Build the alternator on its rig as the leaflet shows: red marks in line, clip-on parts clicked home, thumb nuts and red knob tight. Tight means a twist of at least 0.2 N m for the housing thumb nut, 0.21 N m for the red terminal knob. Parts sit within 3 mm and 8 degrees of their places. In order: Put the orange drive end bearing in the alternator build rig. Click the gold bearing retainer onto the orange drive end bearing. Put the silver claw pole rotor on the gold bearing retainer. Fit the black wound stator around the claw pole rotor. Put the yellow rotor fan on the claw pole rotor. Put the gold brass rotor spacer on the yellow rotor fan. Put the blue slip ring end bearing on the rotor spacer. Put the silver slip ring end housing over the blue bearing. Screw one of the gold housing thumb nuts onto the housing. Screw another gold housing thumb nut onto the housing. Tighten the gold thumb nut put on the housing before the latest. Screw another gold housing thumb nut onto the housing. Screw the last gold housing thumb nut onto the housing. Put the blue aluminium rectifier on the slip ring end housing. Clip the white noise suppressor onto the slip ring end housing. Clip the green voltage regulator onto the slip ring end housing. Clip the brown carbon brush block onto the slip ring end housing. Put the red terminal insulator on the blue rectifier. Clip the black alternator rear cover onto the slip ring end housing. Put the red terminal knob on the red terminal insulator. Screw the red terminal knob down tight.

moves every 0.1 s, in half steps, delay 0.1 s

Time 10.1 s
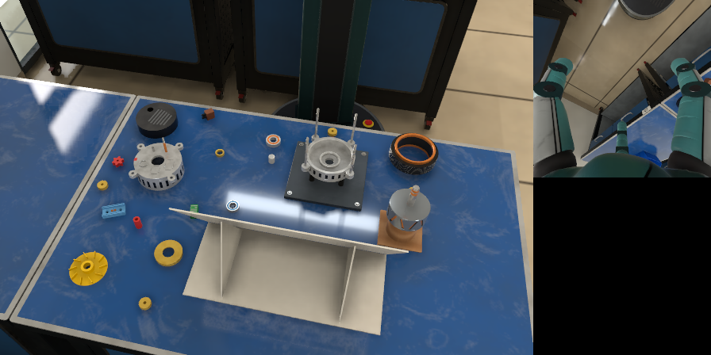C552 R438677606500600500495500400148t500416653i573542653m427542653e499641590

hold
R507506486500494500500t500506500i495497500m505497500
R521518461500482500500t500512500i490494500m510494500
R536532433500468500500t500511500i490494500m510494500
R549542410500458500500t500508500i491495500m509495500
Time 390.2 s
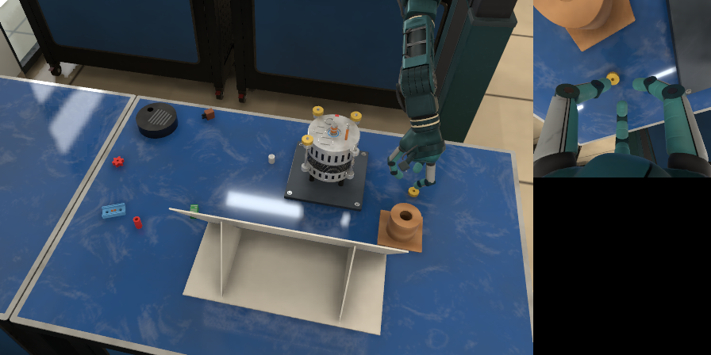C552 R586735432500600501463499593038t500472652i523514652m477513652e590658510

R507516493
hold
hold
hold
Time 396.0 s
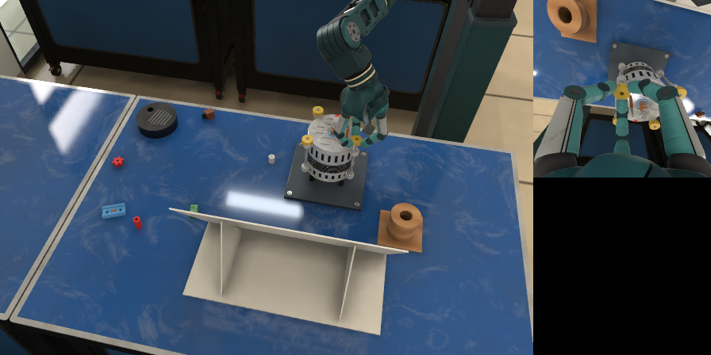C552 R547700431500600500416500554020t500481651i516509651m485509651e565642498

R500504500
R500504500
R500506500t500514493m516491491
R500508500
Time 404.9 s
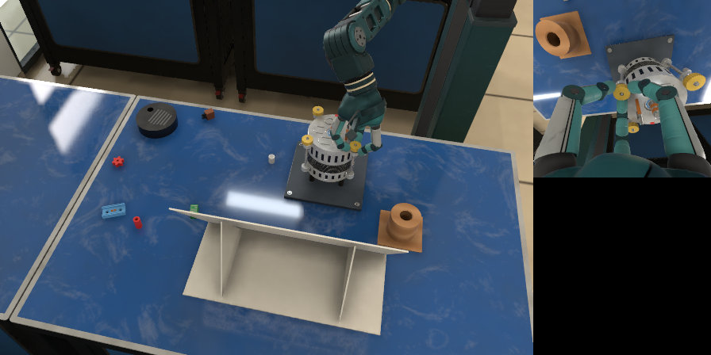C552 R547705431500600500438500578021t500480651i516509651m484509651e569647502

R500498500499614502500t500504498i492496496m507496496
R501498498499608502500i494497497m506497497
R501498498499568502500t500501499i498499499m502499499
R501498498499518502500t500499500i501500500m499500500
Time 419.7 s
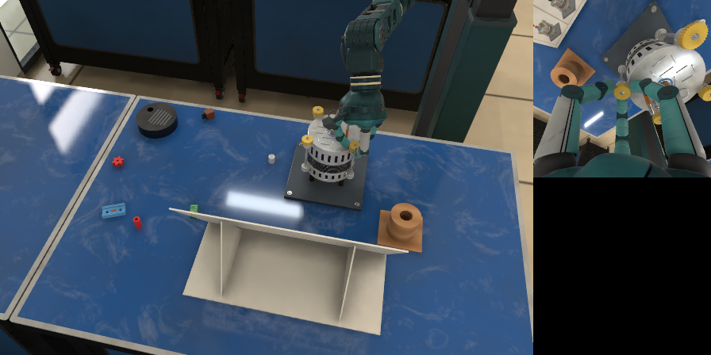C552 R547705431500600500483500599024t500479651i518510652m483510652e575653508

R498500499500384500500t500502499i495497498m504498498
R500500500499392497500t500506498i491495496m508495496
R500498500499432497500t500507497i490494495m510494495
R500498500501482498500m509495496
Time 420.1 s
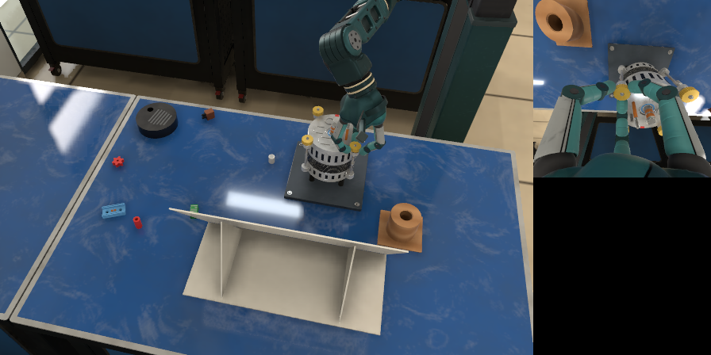C552 R547705431500600500419500558021t500481651i516509651m484509651e567644500

R500498500500542500500
R500498500500588500500m509495496
R502498501500610500500
R502498501500614500500
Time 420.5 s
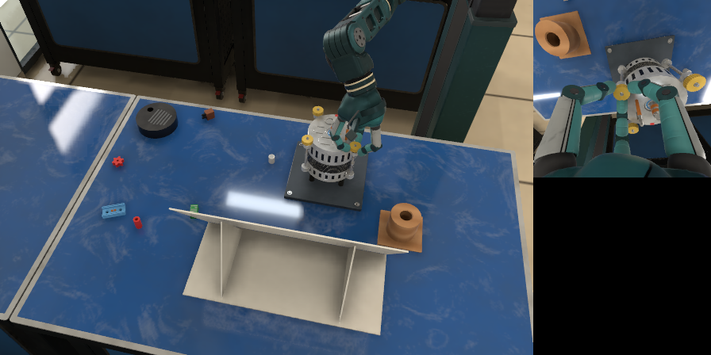C552 R547705431500600500446500584021t500480651i516509651m484509651e569647502

R500498500500616500500
R501498498499608502500t500504498i494496497m507496497
R501498498499568502500t500501499i498499499m502499499
R500498500499516502500t500499500i501500500m500500499
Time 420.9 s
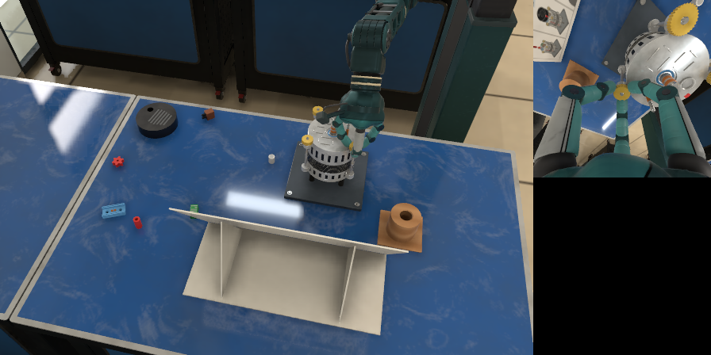C552 R547705431500600500521500598021t500481651i516509651m484509651e577654508

R500498500502456501500m500500499
R500500500502412501500
R500502500500390500500
R499500502498386499500t500498501i500500501m498501501
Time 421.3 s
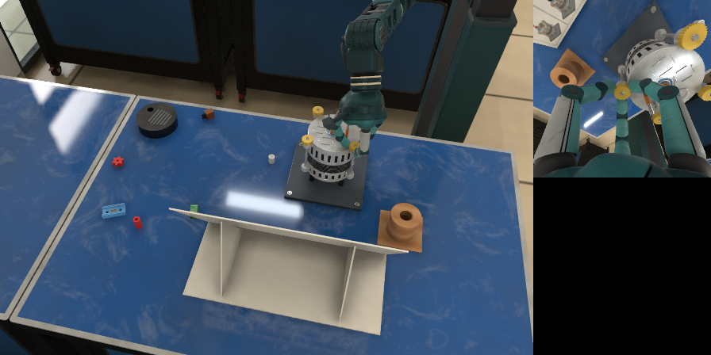C552 R547705431499600501483499599024t500479651i518510652m483510651e575653507

R499500502499386497500t500501500i496498498m503498499
R500500500501392498500t500505498i492495496m507496497
R501500498501430498500t500507497i490494495m509495496
R501498498499482497500
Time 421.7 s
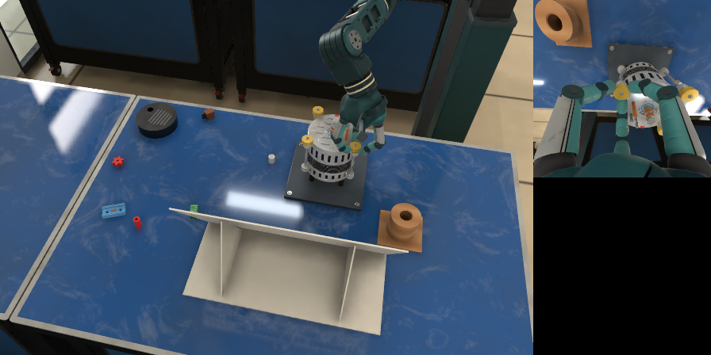C552 R547705431499600500419499558022t500480651i516509651m484509651e567644500

R500498500500544500500m508495496
R502498501500590500500
R502498501500610500500
R502500501500614500500
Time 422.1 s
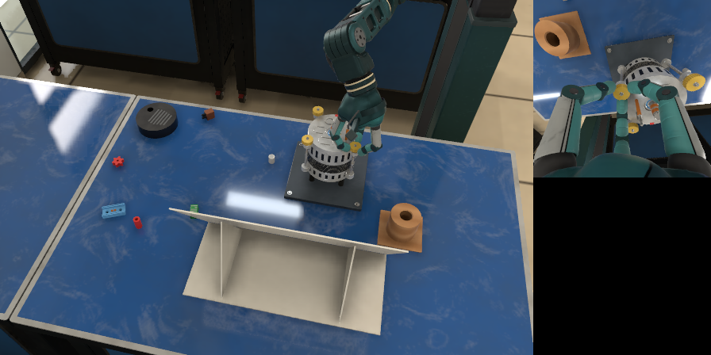C552 R547705431500600501446500584021t500480651i516509651m484509651e569647502

R502500501500614500500t500505498
R501498498499608502500
R501498498499570502500
hold
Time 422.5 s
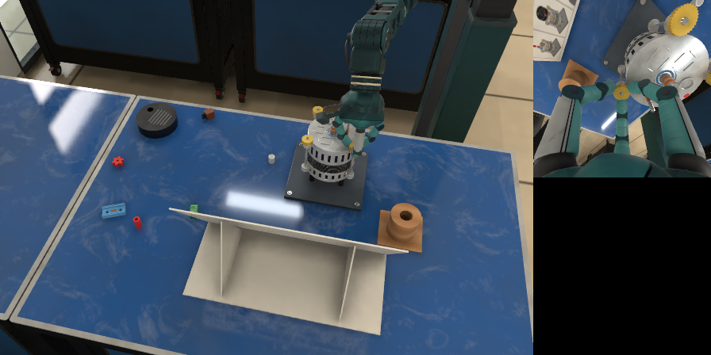C552 R547705431501600501521499598021t500480651i516509651m484509651e576654508

R501498498499504502500
hold
hold
Rt500504499i494497497m506496497
R500498500500492500500t500501499i498499499m502499499
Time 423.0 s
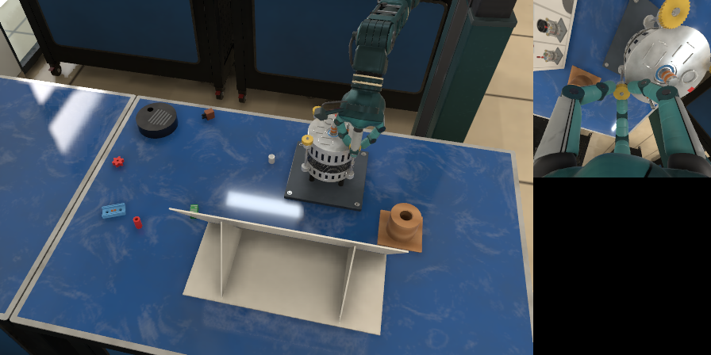C552 R547705431500600500525500597021t500480651i516509651m484509651e578655509

R500500500500454500500t500499500i499500500m499500500
R500500500500412500500t500500499
R498500499500390500500t500501500i499499500
R498500499500386500500t500498501i499500500m499501501
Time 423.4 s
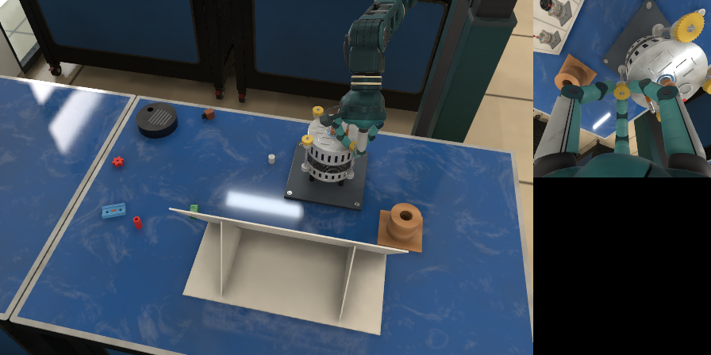C552 R547705431500600500493500600024t500479651i517510652m483510651e575654508

R498500499500384500500t500501500i495497498m503498499
R500500500499392497500t500505498i491495496m508496497
R501498498499432497500t500507498i490494495m509495496
R501498498500484500500t500505498
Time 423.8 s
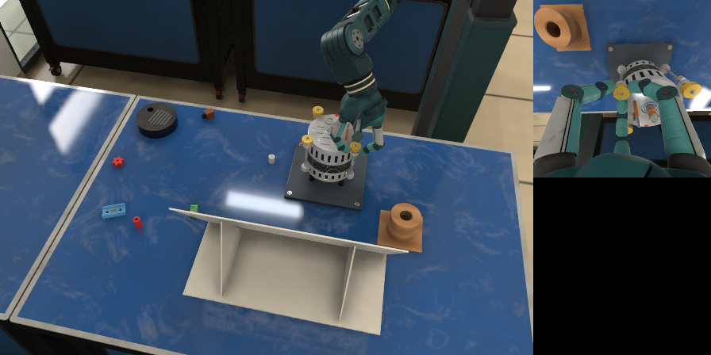C552 R547705431499600500429499570023t500479651i517510652m483510651e566644500

R500498500500544500500
R502498501500590500500
R502498501500610500500
R503500499499614502500
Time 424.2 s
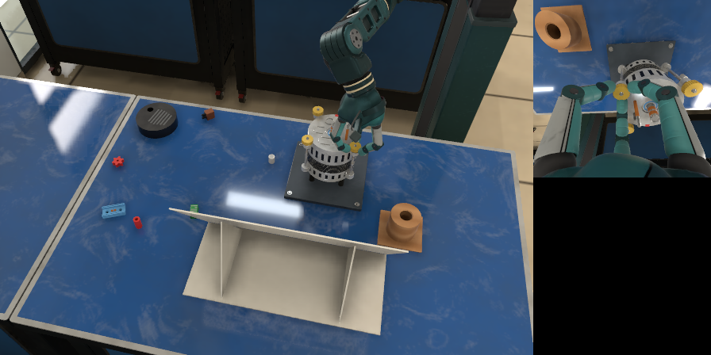C552 R547705431500600500430500572021t500480651i516509651m484509651e568647502

R501500498499614502500
R501498498499606502500t500504499i493496497m506497498
R501498498499568502500t500501500i498499499m502499499
R501498498499518502500t500499500i501500500m499500500
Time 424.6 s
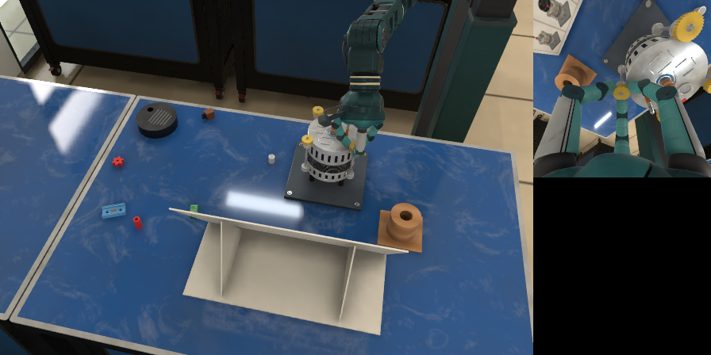C552 R547705431501600500505499600021t500480651i516509651m484509651e576654508

R500500500501458503500
R498500499502412501500
R497500501500390500500
R498500499498386499500t500498501i501500500m498501501
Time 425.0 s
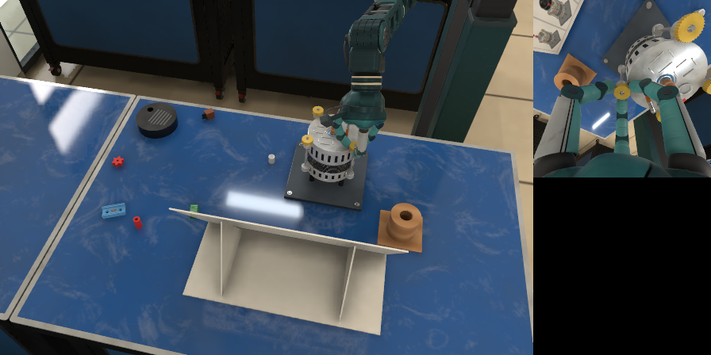C552 R547705431500600501503499600024t500479651i518510652m483510651e575653507

R498500499498386499500t500501500i496498498m503499499
R498498499498394499500t500505498i492495496m507496497
R500498500498432499500t500507497i489494495m510494495
R501498498501482498500m509495496
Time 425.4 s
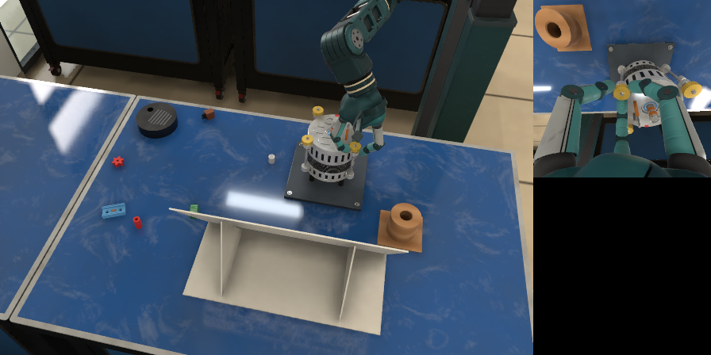C552 R547705431500600500423500564022t500480651i516509651m483510651e567644500

R500498500503544499500
R500498500502590501500
R502498501499610502500t500503499i494496497m507496497
R502498501499614502500t500504498i492496496m508495496
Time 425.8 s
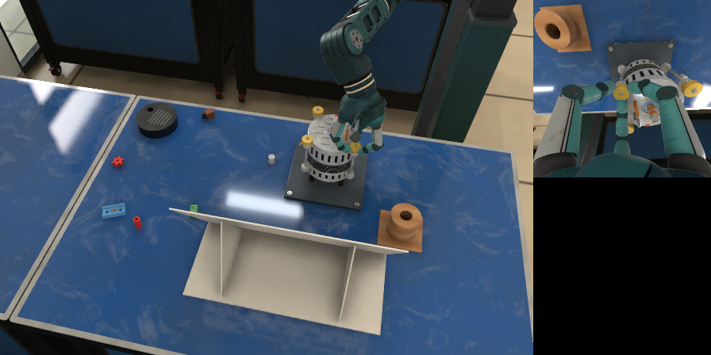C552 R547705431500600501438499578021t500480651i516509651m484509651e568647502

R502500501499614502500t500505498i491495496
R501500498499606502500t500504499i493496497m506496497
R501498498499568502500t500501500i498499499m502499499
R501498498499518502500t500499500i501500500m499500500
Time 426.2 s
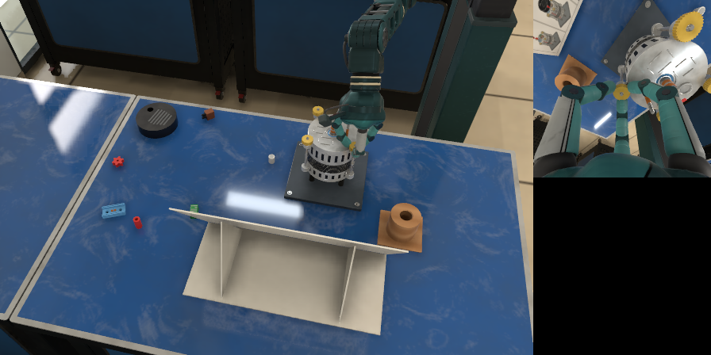C552 R547705431501600501514499599021t500480651i516509651m484509651e577654508

R500500500500458500500
R499500502500412500500
R497500501500390500500
R498500499500386500500t500498501i501500500m499501500
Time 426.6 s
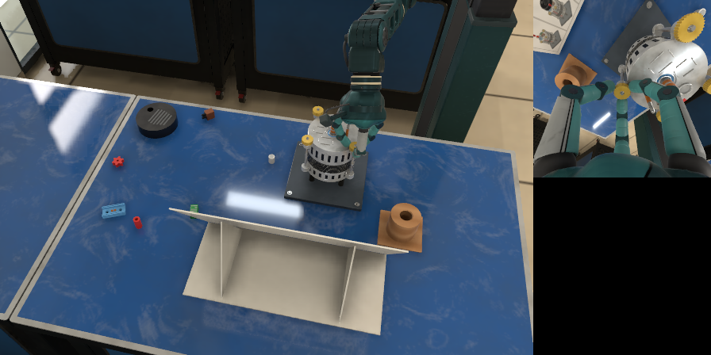C552 R547705431500600500493500600024t500479651i518510652m483510651e575653508

R498500499500384500500t500501500i496498499m503498499
R500500500498394499500t500505499i492495497m508496497
R501498498499432497500t500507497i490494495m510494495
R501498498501482498500t500505498m509495496
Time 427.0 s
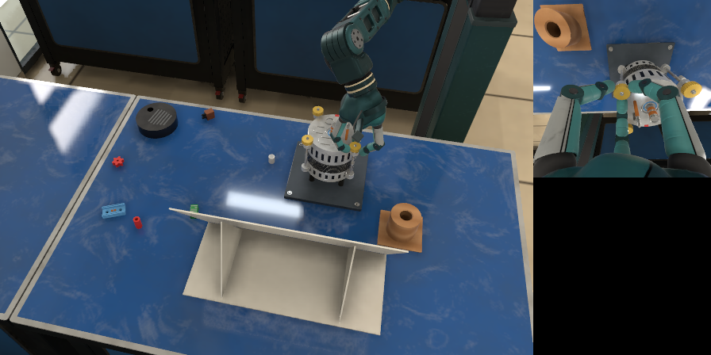C552 R547705431500600500423500564022t500480651i517510652m484509651e567644500

R500498500500542500500
R500498500499590502500
R502498501499612502500
R501498498500614500500
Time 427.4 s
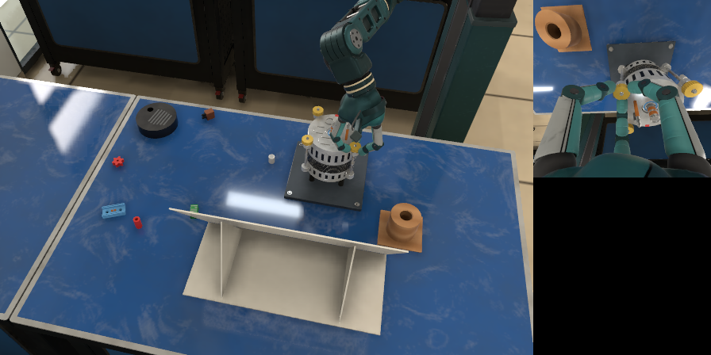C552 R547705431500600500438500578021t500480651i516509651m484509651e569647502

R500500500500614500500
R501498498499606502500
R501498498499568502500
R499498497499526502500
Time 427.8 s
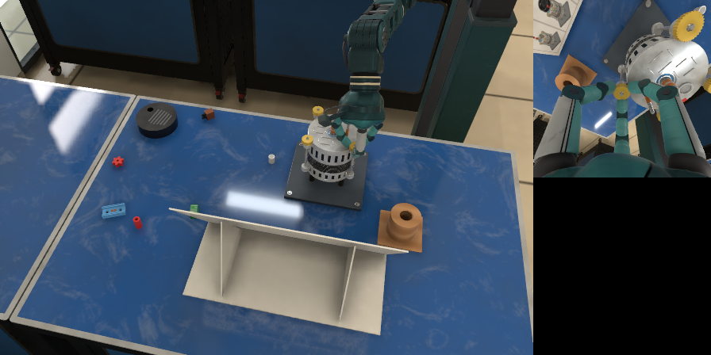C552 R547705431501600500514500599021t500480651i516509651m484509651e577654508

hold
hold
Rt500503499i493496497m506497497
R500498500500492500500t500501499i498499499m502499499
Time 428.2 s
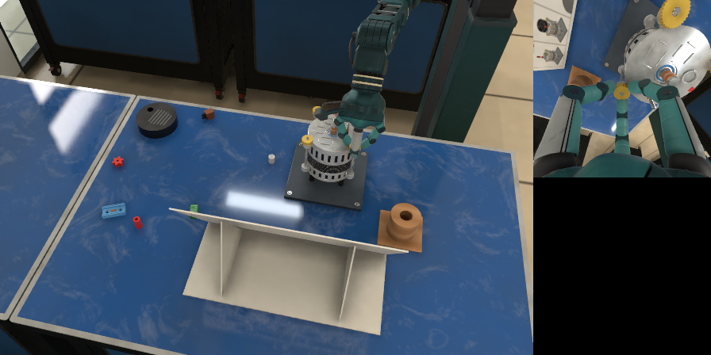C552 R547705431500600500525500597021t500480651i516509651m484509651e578655508

R500498500502454501500t500499500i501500500m499500500
R500500500502410501500
R498500499500390500500
R497500501499386497500t500498501
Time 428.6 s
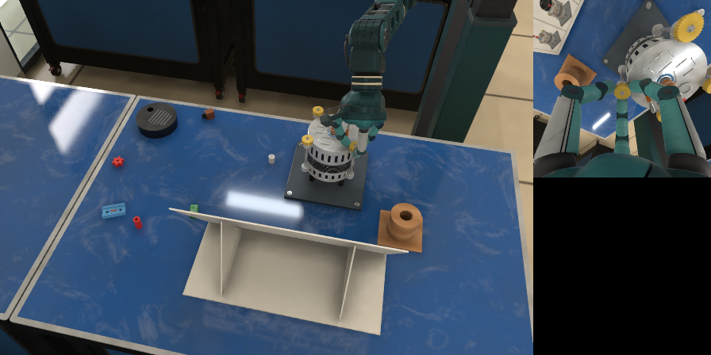C552 R547705431500600501503499600024t500479651i518510652m483510652e575653507

R497500501499384497500t500502500i495497499m504497499
R500500500499392497500t500505498i492495496m509495496
R501498498499432497500t500507497i491495495m510494495
R503498499501482498500i492495496
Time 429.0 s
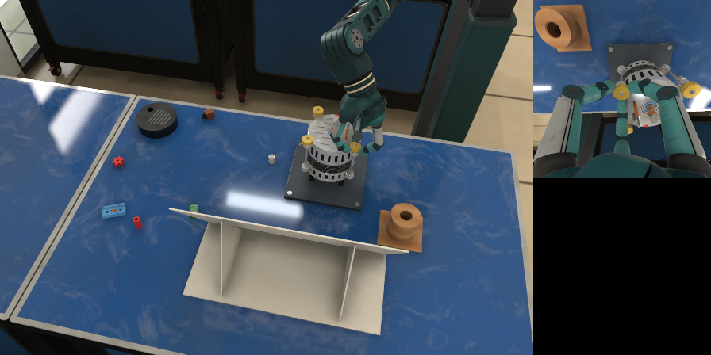C552 R547705431499600500429500570023t500479652i516509651m483510652e566644500

R502498501500542500500
R502500501502590501500
R502498501500612500500
R502498501500614500500
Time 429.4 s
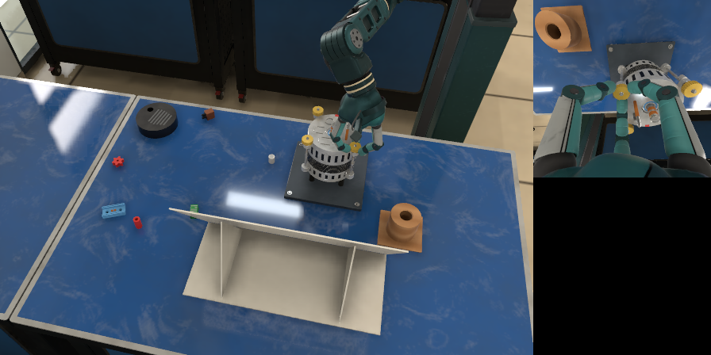C552 R547705431500600500430500571021t500480651i516509651m484509651e569647502

R502500501500614500500
R501500498499606502500t500504499i494497497m507496497
R501498498499568502500t500501500i498499499m502499499
R501498498499518502500t500499500i501500500m499500500
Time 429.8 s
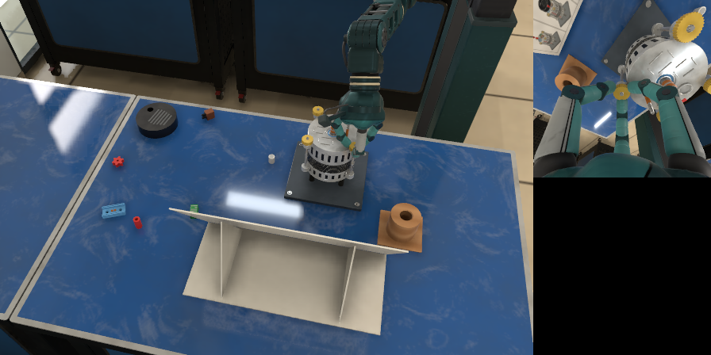C552 R547705431501600500514499599021t500480651i516509651m484509651e577654508

R500500500501458503500
R499500502502412501500
R499500502500390500500
R498500499500386500500t500498501i501501501m499500501
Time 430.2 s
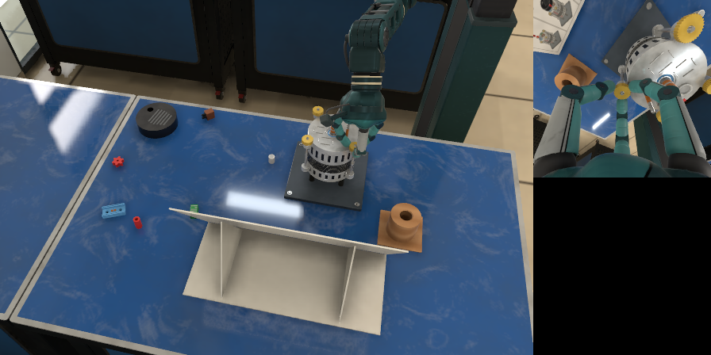C552 R547705431500600501493499600024t500479651i518510652m483510652e575653508

R498500499500386500500t500501500i497498499m504498499
R500500500499394497500t500505499i492496497m508495497
R500500500499432497500t500507497i490494495m510494495
R500498500501482498500
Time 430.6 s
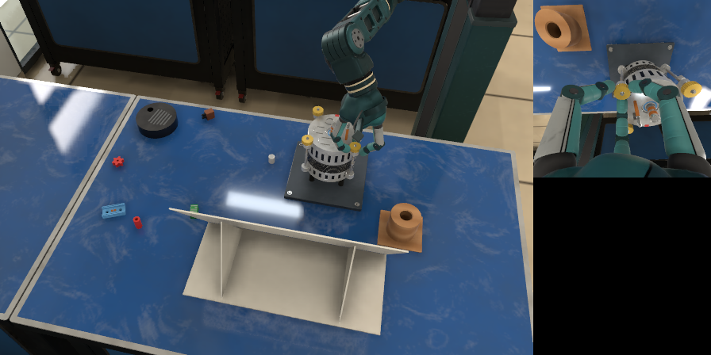C552 R547705431499600500423500564022t500480651i517510652m484509652e567644500

R500498500502542501500
R500500500502590501500
R500498500500610500500
R500498500499614502500
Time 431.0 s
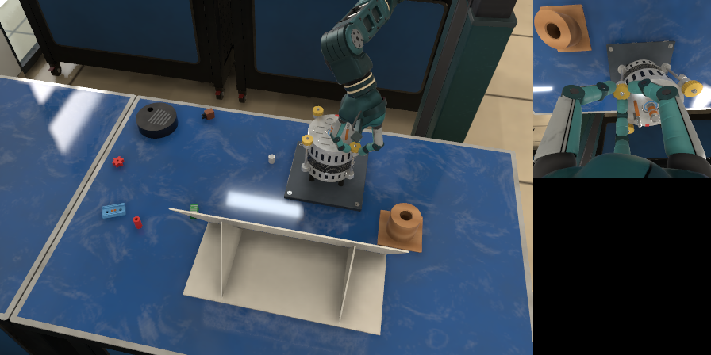C552 R547705431500600501438499578021t500481651i516509651m484509652e569647502

R500500500499616502500
R500500500499606502500t500504499i494497497m507496497
R501498498497566501500t500501500i498499499m502499499
R500498500499518502500t500499500i501500500m499500500
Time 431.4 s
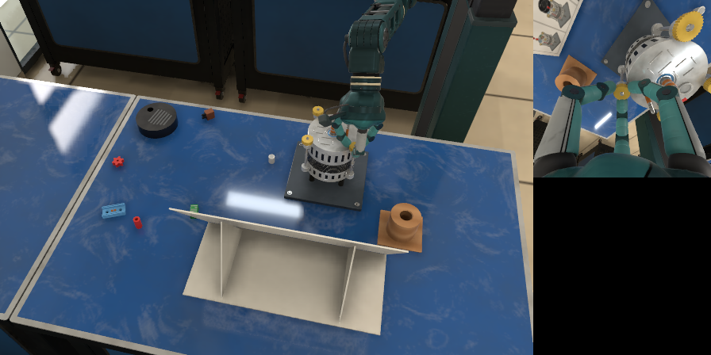C552 R547705431500600501514499599021t500481651i516509651m484509652e577654508

R500500500500458500500
R500500500501412498500
R500500500500390500500
R500500500500386500500t500498501i500500501
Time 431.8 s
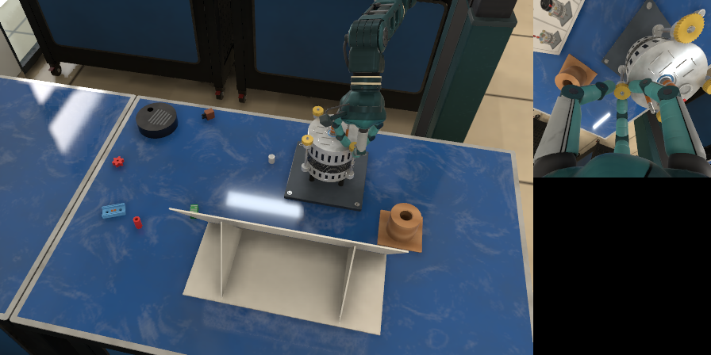C552 R547705431500600500503500600024t500479651i518510652m483510652e575653508

R500500500501384498500t500502500i496498499m505497498
R500500500499392497500t500505498i492495496m509495496
R500498500499432497500t500507497i490494495m510494495
R500498500501482498500t500505498i492495496
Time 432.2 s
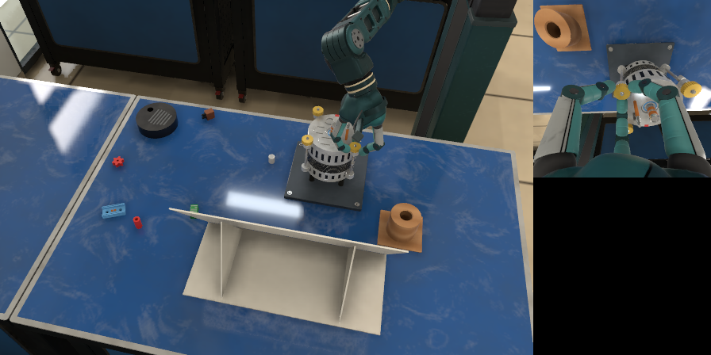C552 R547705431499600500423499564022t500480651i516509651m484509652e567644500

R500498500501542498500
R502500501500588500500
R502498501500610500500
R502498501500614500500
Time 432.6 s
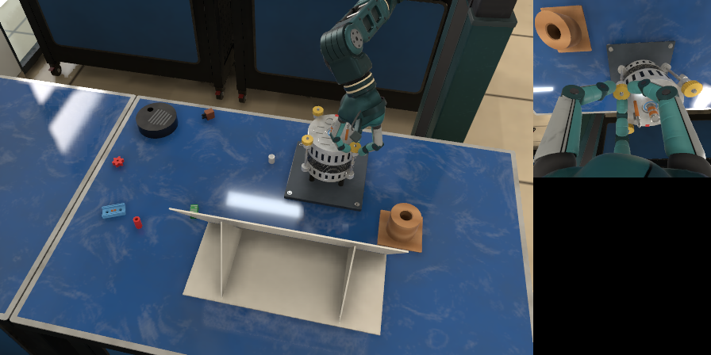C552 R547705431500600501438500578021t500480651i516509651m484509651e569647502

R502500501500614500500
R501500498499606502500
R501498498499568502500
R501498498499526502500
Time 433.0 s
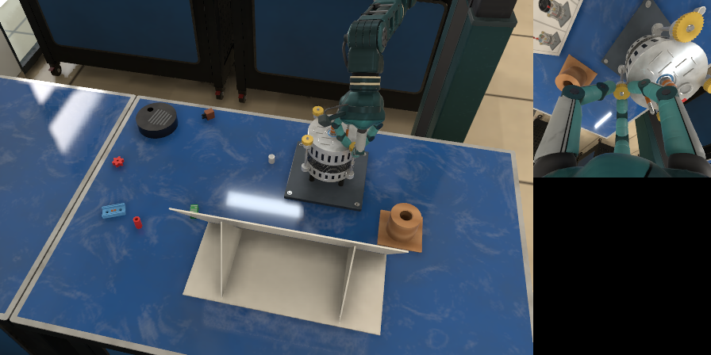C552 R547705431501600500514500599021t500481651i516509651m484509651e577654508

hold
Rt500504498i493496497m508495496
Rt500503499i494497498m507496497
R500498500t500501500i498499499m502499499
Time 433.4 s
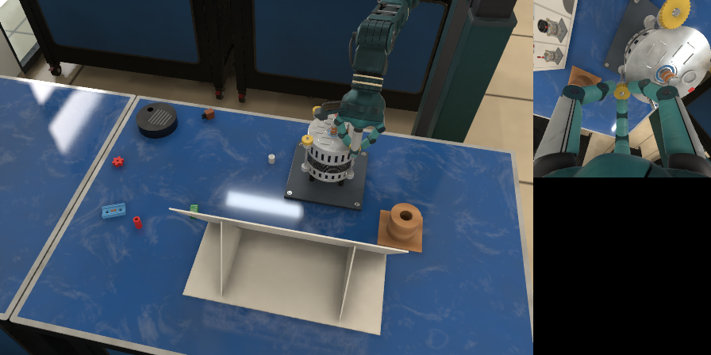C552 R547705431500600500525500597021t500481651i516509651m484509651e578655508

R500498500500492500500t500499500i500500499m499500500
R500500500500454500500
R500500500503412499500
R499500502502390501500i499500500
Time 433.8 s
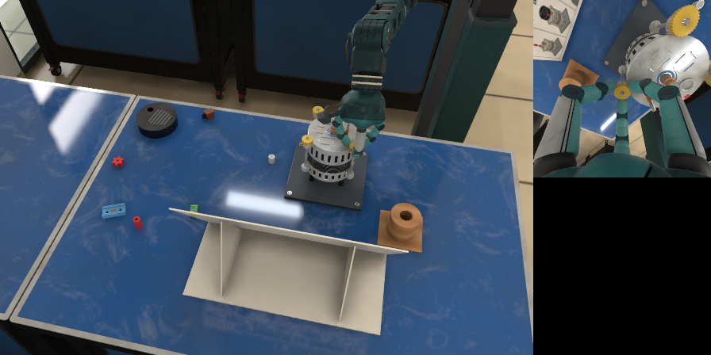C552 R547705431500600500512500599024t500480651i518510651m483510652e577654508

R499500502500386500500t500498501i501501501
R498502499499386497500t500501500i497498499m504498499
R498500499499392497500t500505498i492496496m508495496
R500498500498432499500t500507497i490494495m510494495
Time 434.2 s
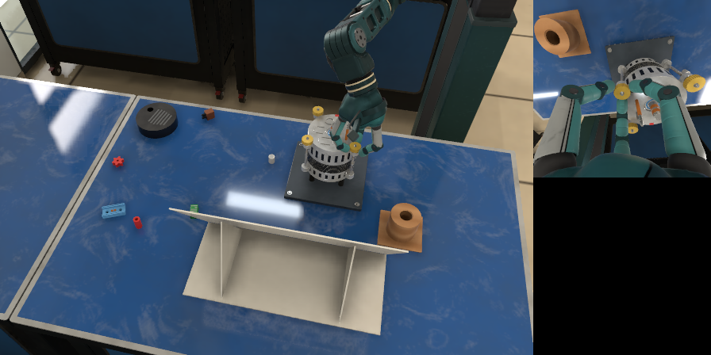C552 R547705431500600500429500570023t500479651i517510651m483510652e569647502

R501498498500482500500i492495496
R500498500500544500500
R500498500500590500500
R500498500500612500500t500503499i494497498m507496497
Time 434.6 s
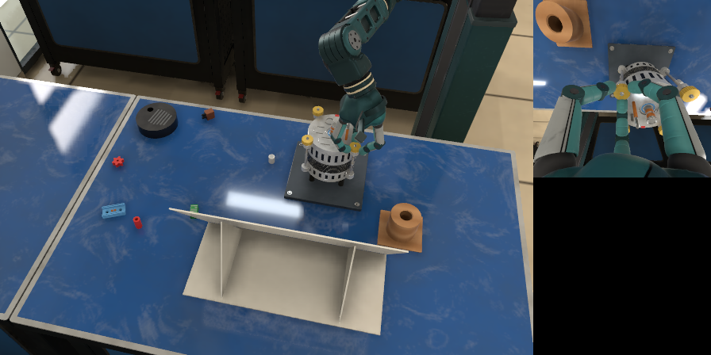C552 R547705431500600500430500572021t500481651i516509651m484509651e567644500

R500498500500614500500t500504498i493496497m508495496
R500500500499614502500t500505498
R501500498499606502500t500504498i494497497m507496497
R501498498499568502500t500501500i498499499m502499499
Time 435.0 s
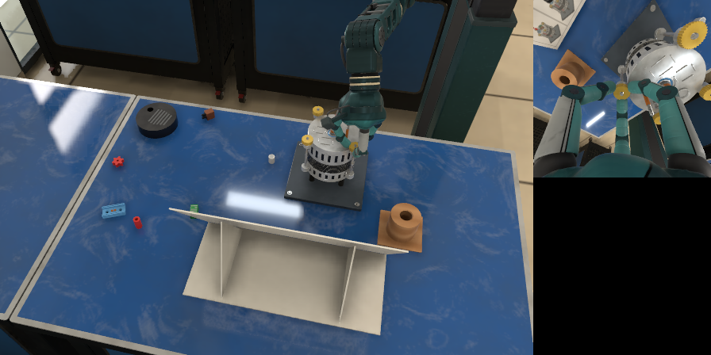C552 R547705431500600501495499600021t500480651i516509651m484509651e575653508

R500498500500518500500t500499500i501500500m499500500
R500500500500458500500
R500500500500412500500
R499500502500390500500
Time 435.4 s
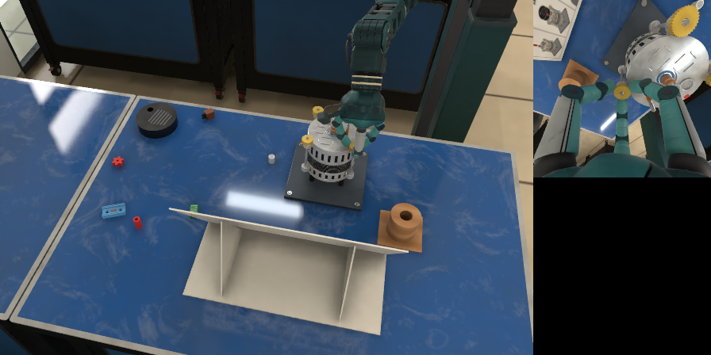C552 R547705431500600500503500600024t500479651i518510652m483510652e577654508

R499500502500384500500t500498501i500500501
R500500500501384498500t500501500i496498499m504497499
R501500498501392498500t500505498i492495496m509495496
R501498498499432497500t500507497i491495495m510494495
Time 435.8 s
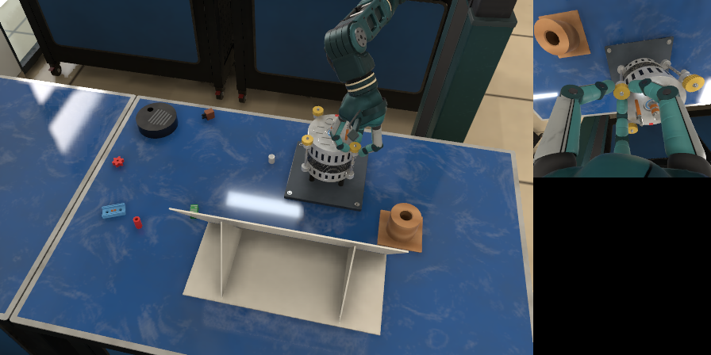C552 R547705431499600500429499570023t500479651i517510652m483510652e569647502

R502498501499482497500
R502498501501542498500
R502500501501588498500
R502498501500610500500t500502500i496498499m506497498
